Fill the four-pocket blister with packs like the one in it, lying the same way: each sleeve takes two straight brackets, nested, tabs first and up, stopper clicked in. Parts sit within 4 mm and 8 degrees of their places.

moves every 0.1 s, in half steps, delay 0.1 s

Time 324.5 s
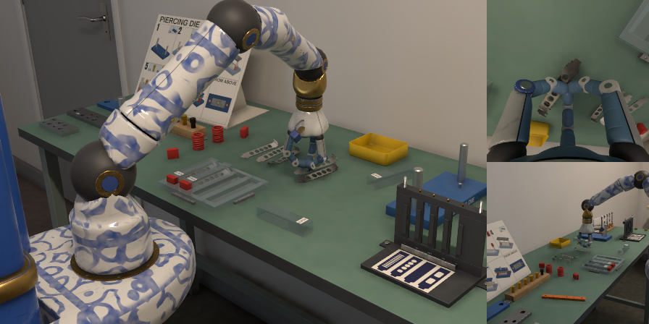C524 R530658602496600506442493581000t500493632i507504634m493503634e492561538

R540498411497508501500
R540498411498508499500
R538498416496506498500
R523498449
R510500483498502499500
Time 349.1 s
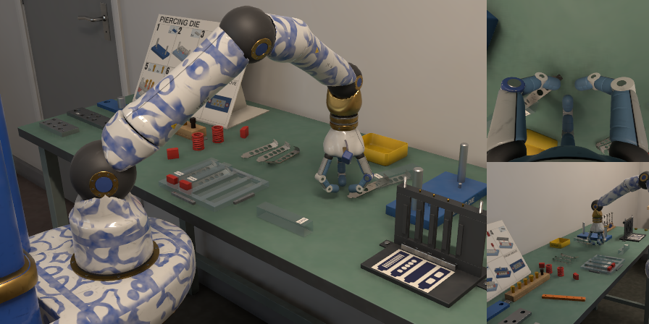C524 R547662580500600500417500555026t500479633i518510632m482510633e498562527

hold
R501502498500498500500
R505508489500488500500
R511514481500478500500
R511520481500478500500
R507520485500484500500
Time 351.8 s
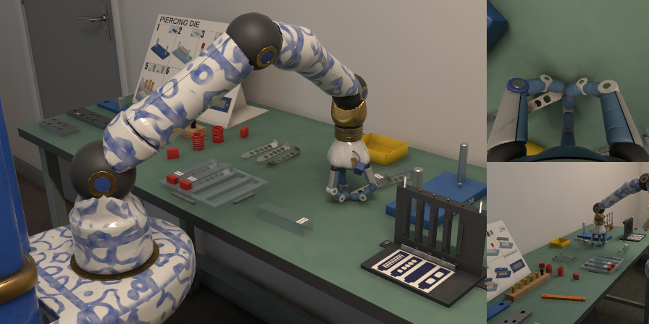C524 R549667576500600500409500541004t500486631i503502630m489507631e501564524

hold
R500500500500502500500
R498498505500510500500m501498500
R496494514500516500500m501498499
R496492518500520500500
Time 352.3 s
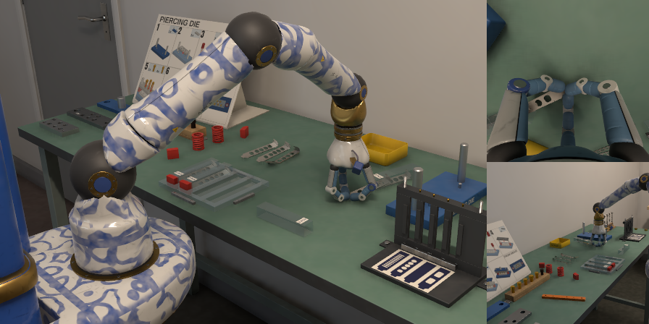C524 R549666577500600500411500545004t500486632i503502631m489507632e500564525

R496494518500518500500
R498496510500512500500
R498498504
hold
hold
R510500507500496500500
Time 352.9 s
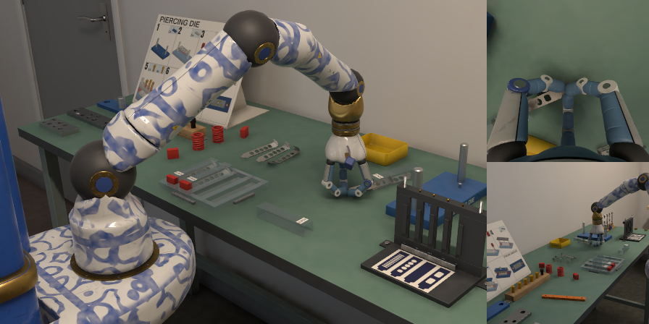C524 R548665580500600500416500555004t500486632i503502631m489507631e500564527

R520500514500494500500
R531500518500494500500
R539500520500494500500
R545500522500494500500
R541500521500494500500
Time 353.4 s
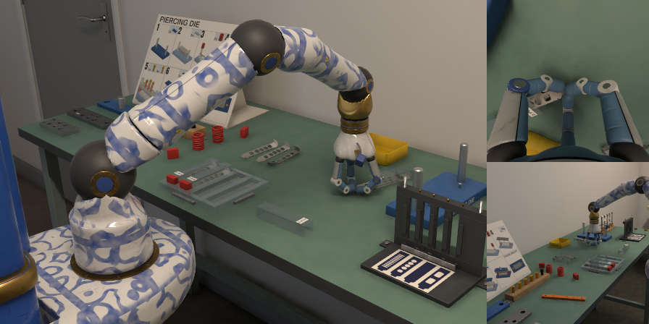C524 R553665583500600500414500551004t500486632i503502631m489507631e503570530

R525500513
hold
R500500500
hold
Rm501499500
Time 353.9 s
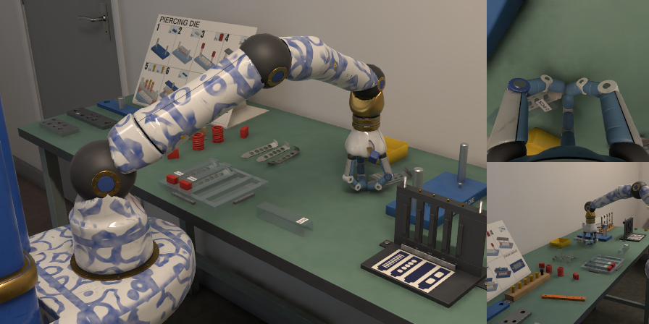C524 R560665586499600500413500548004t500486632i503502631m489507631e505575533

Rt500501500
Rt500499500m499500500
Rt500498500i501501500m499501500
Rt500497500i502501500m498501500
Rt500497500i503502500m497502500
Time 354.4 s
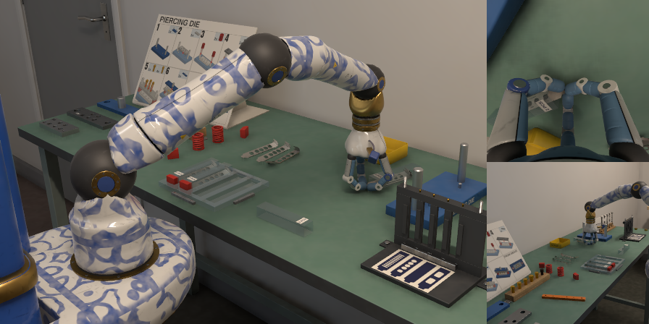C524 R560665586500600500413500549005t500485632i503502631m488507632e505575533

Rt500494500i507504501m495503500
Rt500490500i516509501m490506500
Rt500485502i520511502m486508502
Rt500485505i521512506m484509508
Rt500483513i518511512m483510514
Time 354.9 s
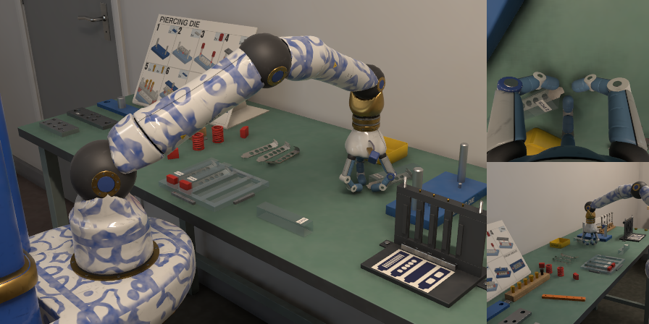C524 R560665586500600500413500549030t500474633i517509632m479512632e505575533

Rt500488512i512507511m488507512
Rt500492508i508505508m488506510
Rt500492504i506504505m489506507
Rt500491502i506504504m488507506
Rt500495498i506504503m487507504
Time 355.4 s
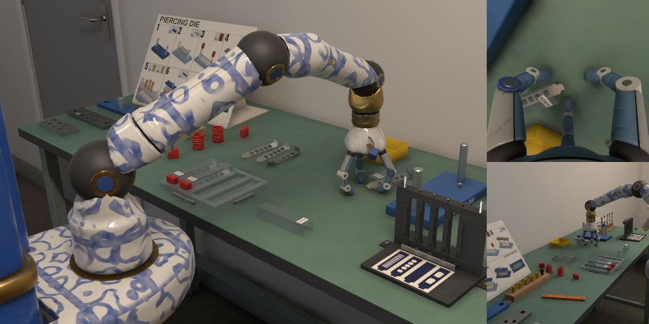C524 R560663586500600500413500549060t500462645i534520644m469519644e505574533

R500520500t500499497i506503503m486507504
Rt500490501i504501501m493503501
Rt500495503i503501500m496502500
Rt500501502i502501500m497501499
R498518499t500507500m497501500
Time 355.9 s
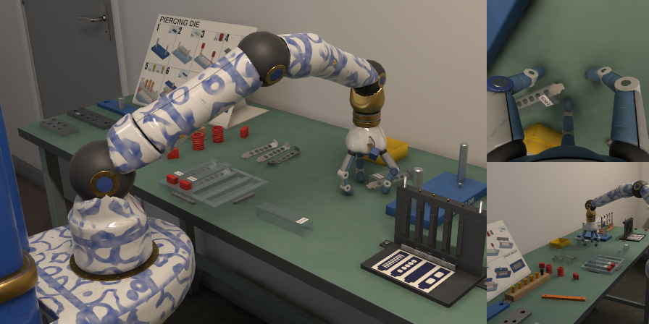C524 R560663586499600501413499549071t500450646i535521645m466520646e505574533

R496514498t500508499i503501501m496501500
R495504498t500507499m496501501
R494480499t500505499m496502501
R494452504t500501500i505502501
R478444521499510502500t500499500i501500500m500501500
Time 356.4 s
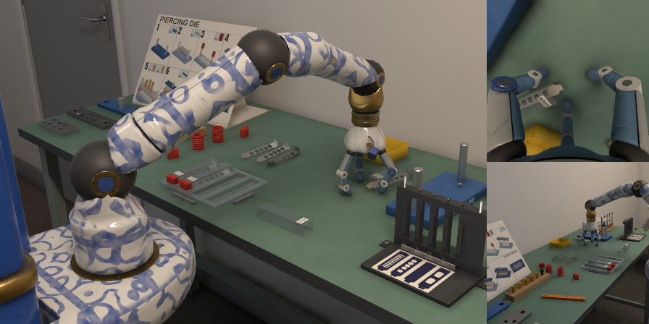C524 R559662586499600500413499549069t500459645i537522645m462521645e504573532

R460456539500520504500t500498501i499500500m501500500
R444478556501526507500
R435492567501530507500m501499500
R428498571501532507500
R428500571502534510500
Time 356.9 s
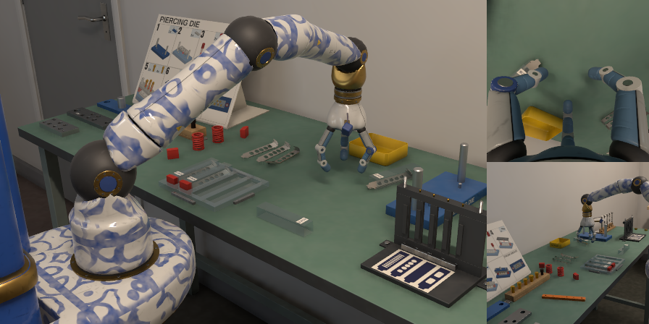C524 R548652597496600501423496563071t500457646i537522646m462522645e499568538

R428498571502534510500
R428498571500532509500
R428498571500532509500
R434500564500538509500
R460500541496558509500
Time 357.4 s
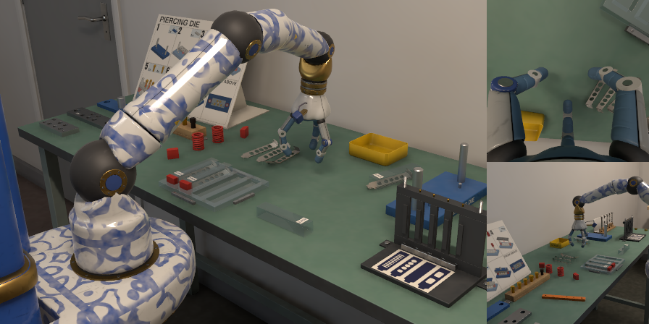C524 R528652616489599503446491584071t500457646i537522646m462521645e493568548

R484500515490582507500
R499500502489594506500
R501498498487594505500
R501498498487594505500
R500500500488596503500
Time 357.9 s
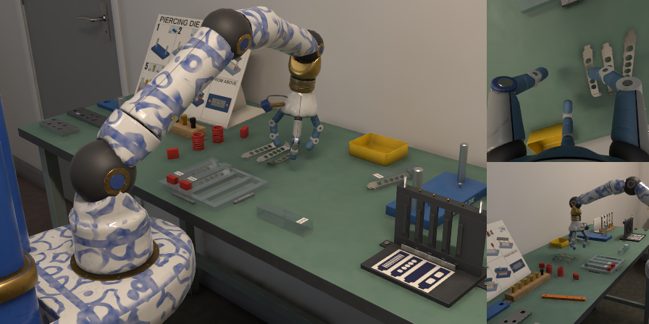C524 R523652621486599504516498599071t500457646i537522646m462521645e488567554

R500500500488596503500
R500500500487596505500
R500500500487594505500
R500500500487594505500
R501498498488596503500e491496505
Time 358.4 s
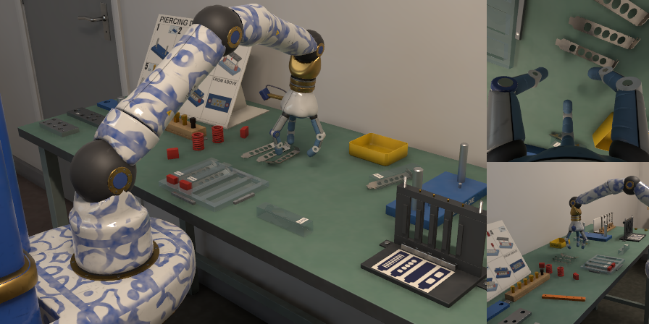C524 R523652621485599504586511550071t500457646i537522646m462521645e484566557

R500498500488596503500
R501500498487594505500
R499500502487594505500
R500500500488596503500
R494498504489592504500
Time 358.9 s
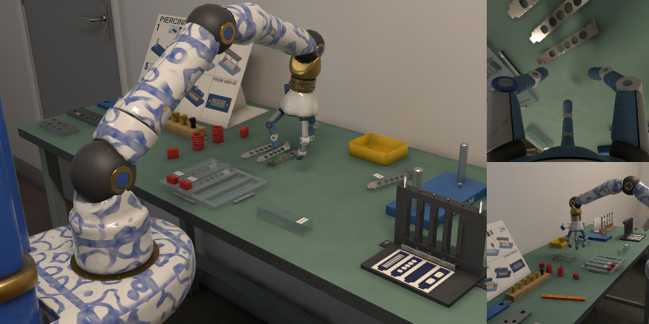C524 R523652621485599504592516464071t500457646i537522646m462521645e481566560

R471498526492568507500
R447498553494544508500
R435500565496532509500
R433500566499530508500
R433498566499530508500
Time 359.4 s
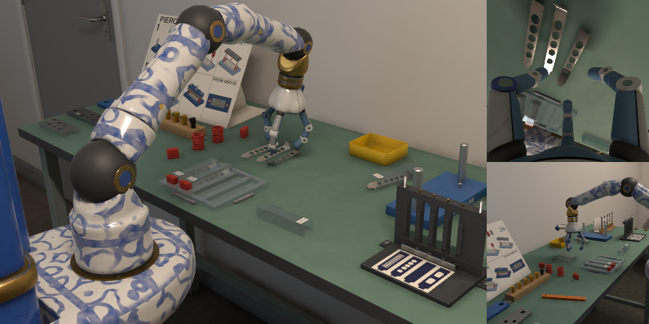C524 R515652629482598506558515420071t500457646i537522646m462521645e476568566

R433498566498530510500
R433500566498530510500
R433500566496530509500
R433498566496530509500
R437498562498528510500
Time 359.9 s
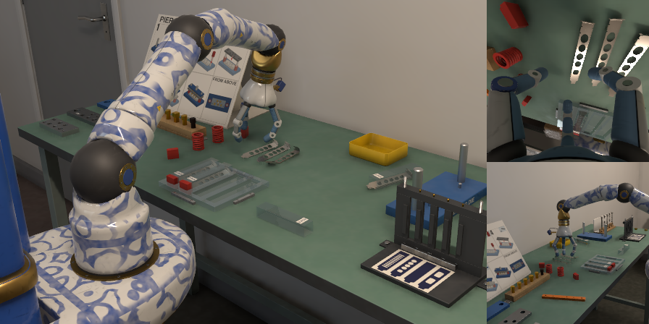C524 R497652646476597508533516407071t500457646i537522646m462521645e469574575

R461500537499518508500
R485500513
hold
hold
hold
